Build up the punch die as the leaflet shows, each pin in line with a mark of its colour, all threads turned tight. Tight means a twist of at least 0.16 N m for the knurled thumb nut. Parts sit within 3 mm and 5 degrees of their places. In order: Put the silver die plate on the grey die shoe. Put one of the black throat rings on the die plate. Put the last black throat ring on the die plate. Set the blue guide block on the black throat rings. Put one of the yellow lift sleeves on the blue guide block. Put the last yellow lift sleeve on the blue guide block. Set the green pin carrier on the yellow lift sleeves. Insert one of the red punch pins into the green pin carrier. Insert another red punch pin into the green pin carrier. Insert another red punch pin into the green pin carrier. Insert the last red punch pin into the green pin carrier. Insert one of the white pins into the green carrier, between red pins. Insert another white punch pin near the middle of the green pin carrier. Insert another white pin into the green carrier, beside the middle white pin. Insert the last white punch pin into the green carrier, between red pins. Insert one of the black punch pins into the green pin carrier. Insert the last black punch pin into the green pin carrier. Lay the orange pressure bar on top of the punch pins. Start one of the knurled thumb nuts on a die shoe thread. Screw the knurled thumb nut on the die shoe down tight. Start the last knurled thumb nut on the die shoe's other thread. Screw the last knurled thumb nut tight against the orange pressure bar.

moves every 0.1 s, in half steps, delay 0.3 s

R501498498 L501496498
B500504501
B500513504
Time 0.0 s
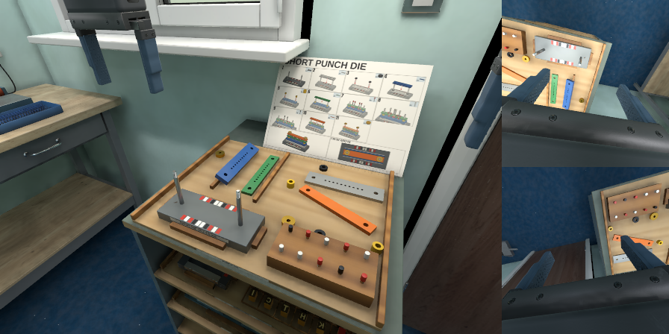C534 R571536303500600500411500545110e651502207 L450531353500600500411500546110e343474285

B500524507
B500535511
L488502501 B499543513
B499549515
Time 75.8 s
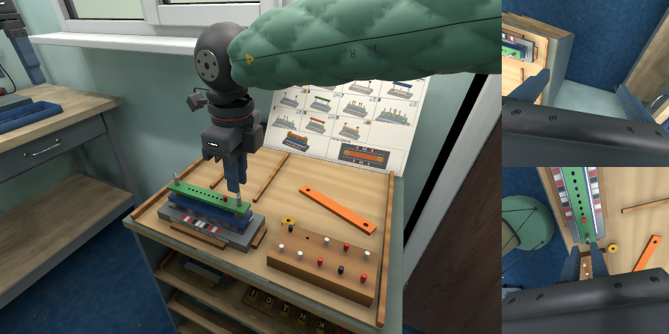C534 R494574340500600501544499590017e589496263 L393531369500600500407500537110e293474290

R584528439e558538425
R581532440e554542426
R576538445e547542432
R550540463e530534460
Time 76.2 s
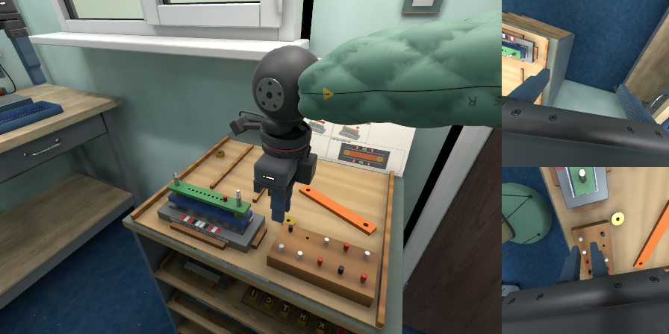C534 R513580327500600501544499590017e604502246 L393531369500600500407500537110e293474290

R526538480e514526490
R509522493
hold
hold
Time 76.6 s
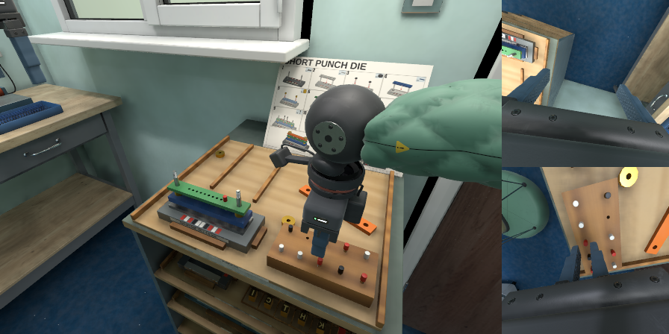C534 R526589317500600501544499590017e615510230 L393531368500600500407500537110e293475290

hold
R499508498
R499520498
R500522500
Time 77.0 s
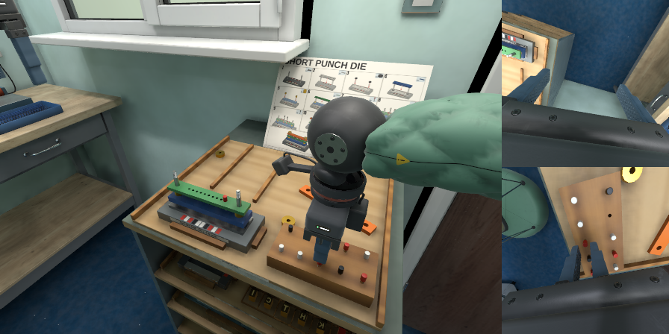C534 R527591317500600500544500590017e615511230 L393531369500600500407500537110e293474290

R501516498
R501508498
hold
hold
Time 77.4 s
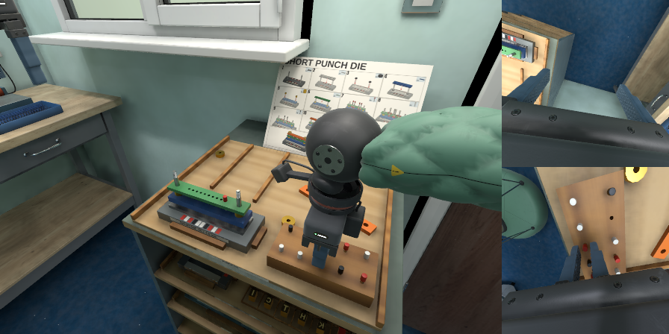C534 R527595317500600500544500590017e616513231 L393531369500600500407500537110e293474290

hold
R501498498500500500483
hold
hold
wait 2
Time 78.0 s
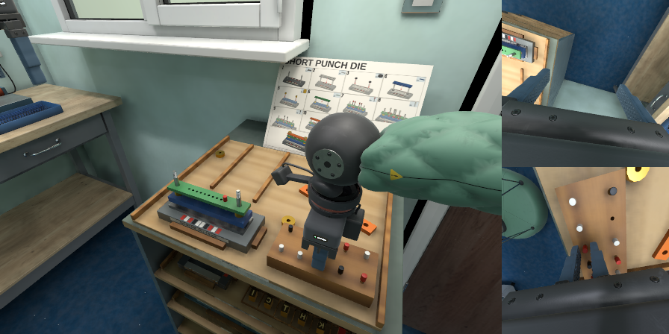C534 R527596317500600500544500590017e616513232 L393531369500600500407500537110e293474290

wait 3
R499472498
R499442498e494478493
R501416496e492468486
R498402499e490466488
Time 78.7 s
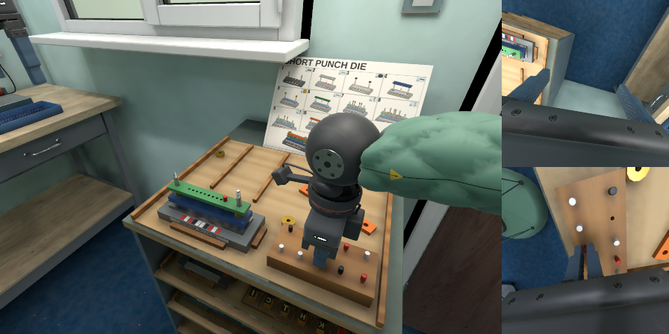C534 R527596317500600500544500590007e616513232 L393531369500600500407500537110e293474290

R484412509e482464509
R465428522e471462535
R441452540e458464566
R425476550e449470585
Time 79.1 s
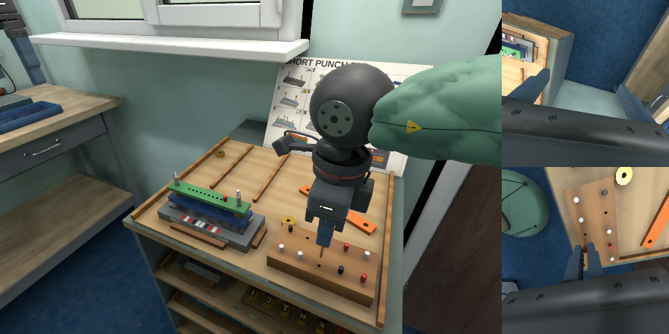C534 R527580317500600501544499590008e614507228 L393531368500600500407500537110e293475290

R416484555e441472594
R414484556501500502500e437476593
R415482553e435480587
R415482553e433484586
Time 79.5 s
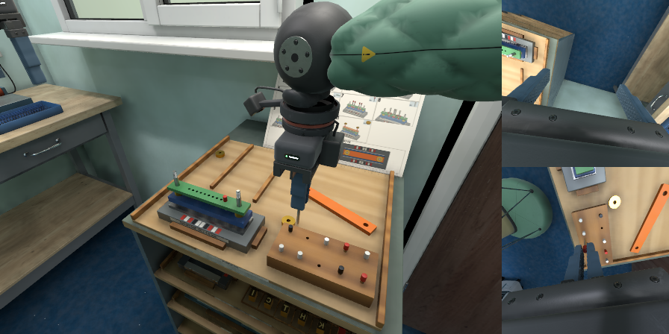C534 R515569325501600500544500590007e606498239 L393531369500600500407500537110e293474290

R417484553e432488582
R421490552e431492580
R435516543e443506570
R452540530
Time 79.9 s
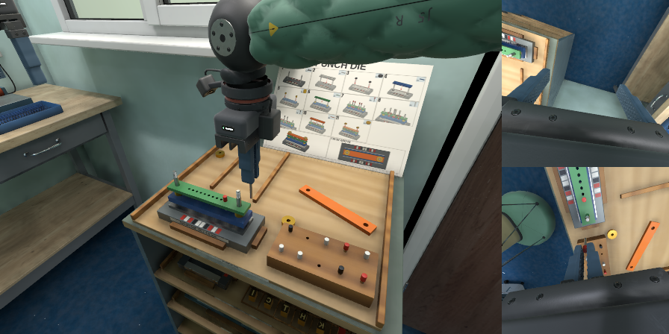C534 R496566338500600500544500590007e591492257 L393531369500600500407500537110e293474290

R477548515
R494540502
R501522496
hold
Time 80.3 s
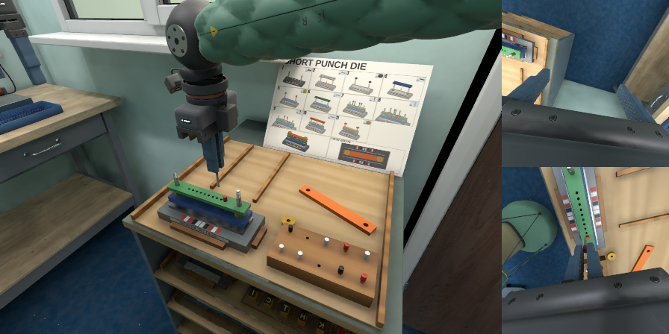C534 R481569348500600500544500590007e579492271 L392531369500600500407500537110e293474290

hold
R499498498
hold
hold
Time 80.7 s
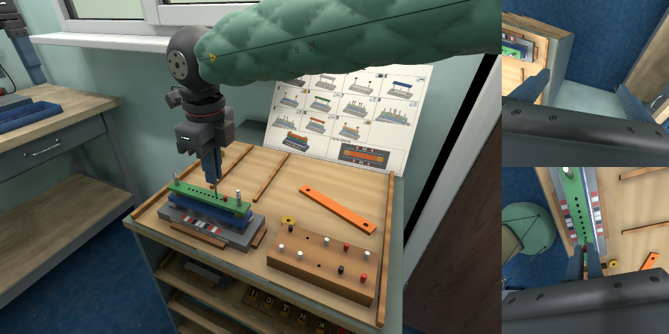C534 R480575349500600500544500590007e579494274 L393531369500600500407500537110e293474290

R503498497
R503498497
hold
hold
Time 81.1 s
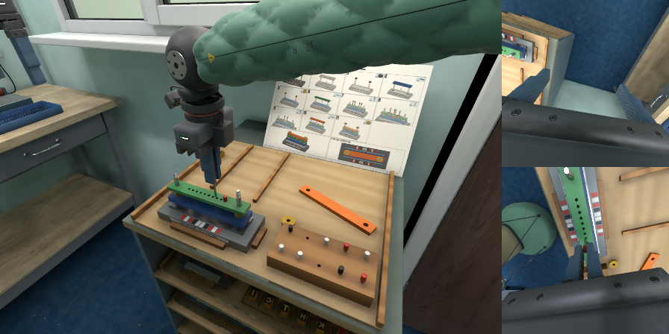C534 R480575349500600500544500590007e579495274 L392531369500600500407500537110e293474290

hold
R501498498
R501502498
R501506498
R501508498
R501508498
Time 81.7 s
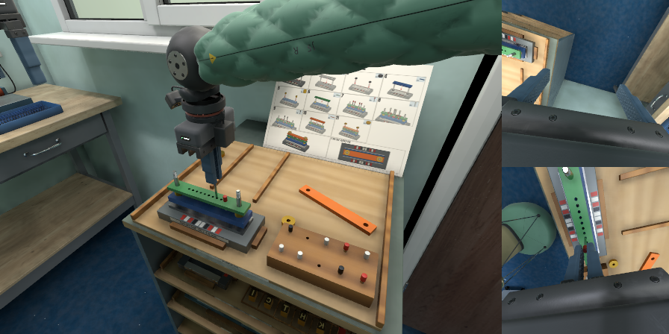C534 R480576349500600500544500590007e579495274 L393531369500600500407500537110e293474290

R501508498
R501508498
R501508498
R501508498
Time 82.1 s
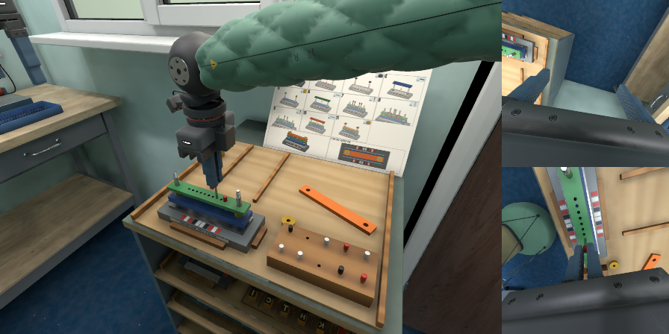C534 R480578349500600500544500590007e579496274 L393531369500600500407500537110e293474290

R501508498
R501508498
R501508498
R501508498e493504510
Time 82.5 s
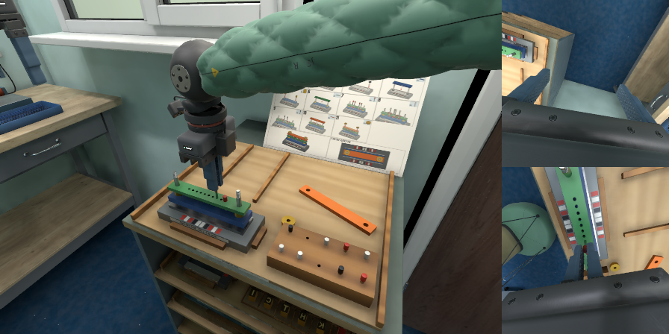C534 R480580349500600500544500590007e580497275 L393531369500600500407500537110e293474290

R501508498
R499508498
R499510498
R501508498
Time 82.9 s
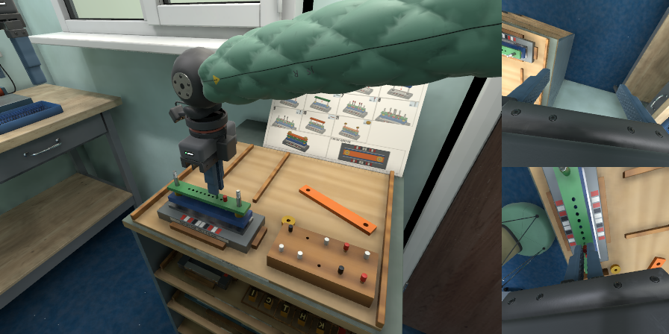C534 R481583349500600500544500590007e579497276 L393531369500600500407500537110e293474290

R501506496
hold
R501498498
hold
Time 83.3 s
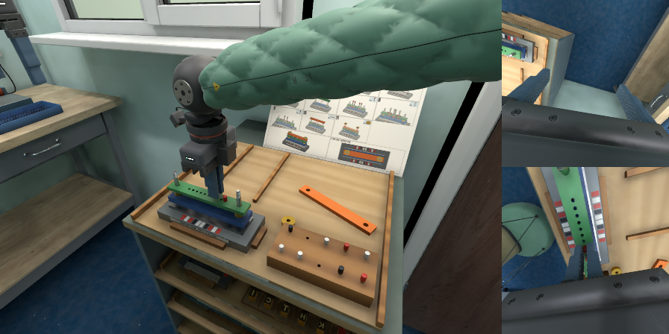C534 R480585349500600500544500590007e579498276 L393531369500600500407500537110e293474290

hold
R501498498500500500510
hold
hold
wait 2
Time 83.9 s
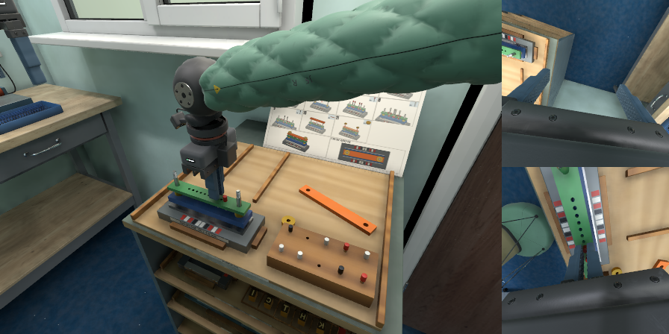C534 R480586349500600500544500590007e579498276 L393531369500600500407500537110e293474290

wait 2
R503470497
R510442493
R536438481
R567452471e543494448
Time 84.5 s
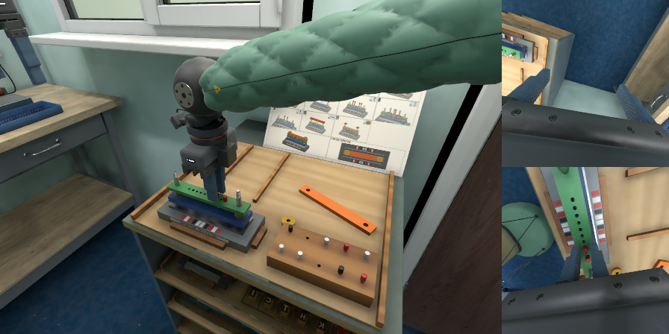C534 R480585349500600500544500590017e579498276 L393531369500600500407500537110e293474290

R589476462e557506438
R596496458e563518436
R598506458e563526436
R601506459e563528430
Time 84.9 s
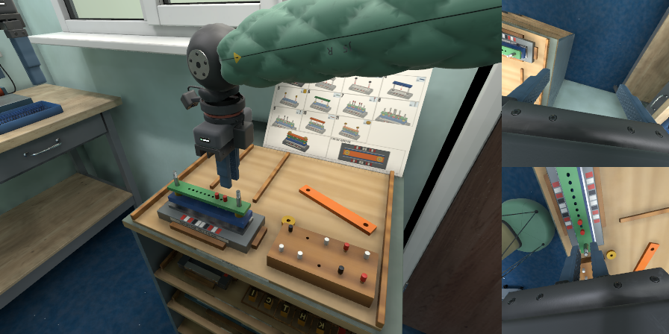C534 R491574345500600500544500590017e585495267 L393531368500600500407500537110e293474290

R600504457e560530427
R598504456e554530426
R602506456e553534423
R597512460e546536429
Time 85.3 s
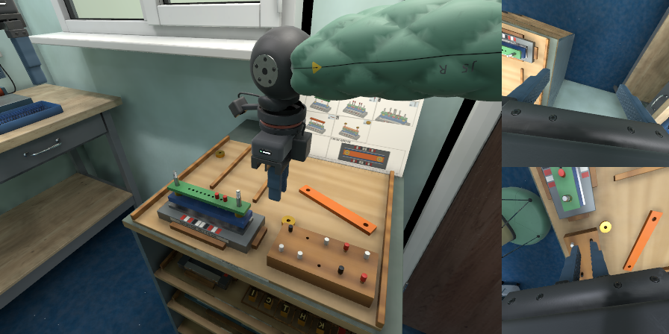C534 R513575336499600500544500590017e600499250 L393531369500600500407500537110e293474290

R581536464
R563560472
R535562484
R513546494
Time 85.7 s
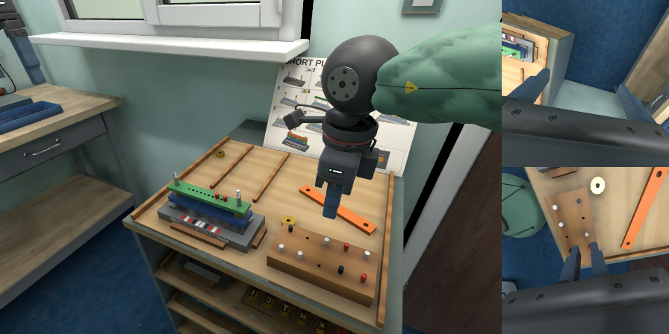C534 R534578327499600500544500590017e612506232 L393531368500600500407500537110e293475290

R501526498e499508513
hold
hold
hold
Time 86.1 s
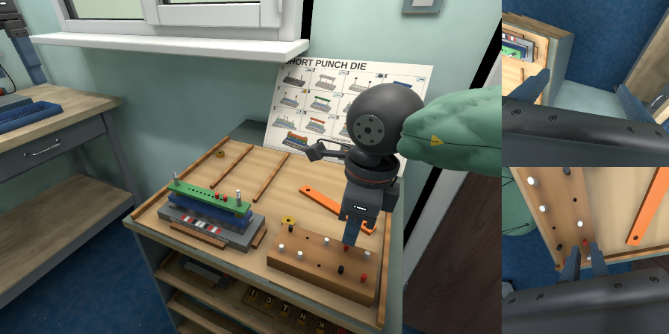C534 R541591324500600500544500590017e618514226 L393531369500600500407500537110e293475290

hold
hold
hold
R499498498
hold
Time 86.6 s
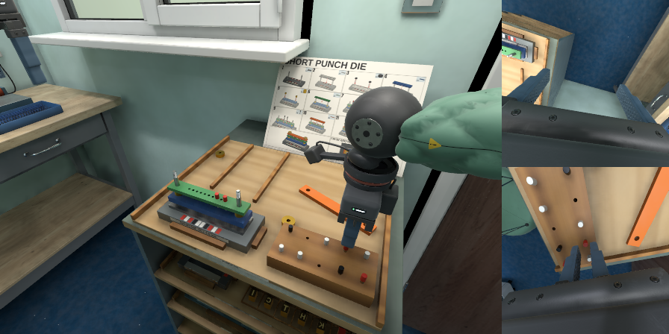C534 R540591324500600500544500590017e618514226 L393531369500600500407500537110e293475290

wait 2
R499508498
R499518498
R500520500
R502518499
R501508498
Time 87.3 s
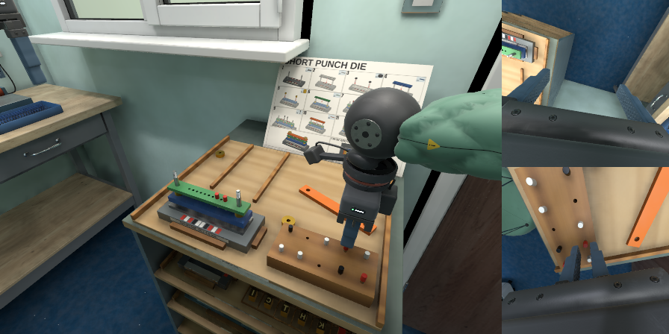C534 R540592324500600500544500590017e618514227 L393531369500600500407500537110e293475290

hold
hold
R499498498
R499498498500500500483
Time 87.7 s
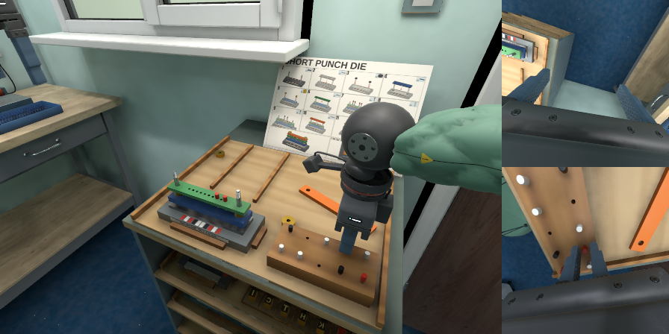C534 R540596325500600500544500590017e618516228 L393531369500600500407500537110e293475290

hold
hold
hold
hold
hold
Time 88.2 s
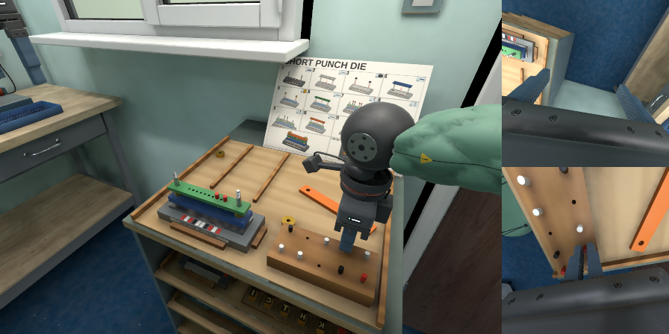C534 R540596325500600500544500590007e618516228 L393531369500600500407500537110e293475290

R501470498
R501436498e493476496
R499408498e491464490
R494398500e487464498
R473406508e478462519
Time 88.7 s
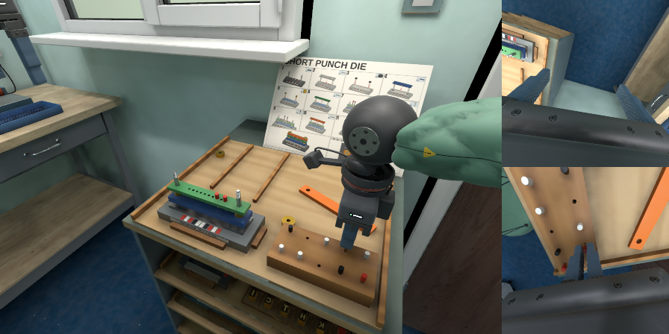C534 R540592325500600500544500590007e618515227 L393531369500600500407500537110e293475290

R445428520e467458545
R422450533e456458571
R407468539e447462586
R399480541e443468591
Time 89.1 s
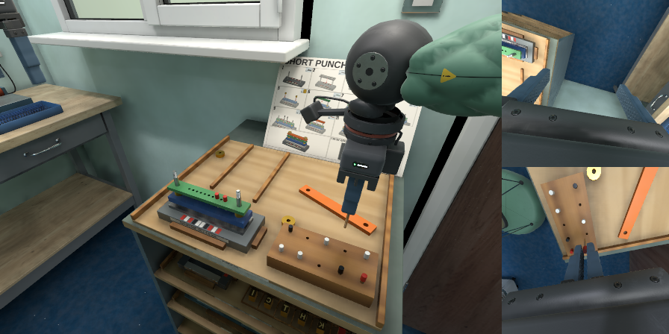C534 R536572326500600500544500590007e615507226 L393531368500600500407500537110e293475290

R401488539e440474590
R401490539e438478588
R403492538e435482585
R403492538e430484584
